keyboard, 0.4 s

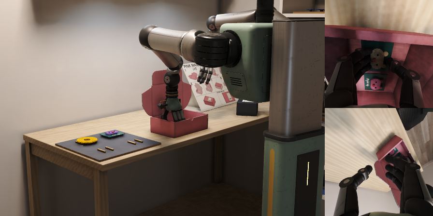R 202 343 2289, -24 94 -24, 11 -22 -97, 30, tips 0 -25 145, 23 23 147, 0 23 146, -23 23 147. L 42 536 2077, 0 100 0, -71 0 70, 36, tips 0 27 145, 23 -24 146, 0 -27 146, -23 -25 146. Base. Camera 563, 0 21 98, 100 1 0

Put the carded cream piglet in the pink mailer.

R> x1 L> f1 x15 thumb 0 5 2 index 0 -2 0 middle 0 -3 1 ring 0 -2 1
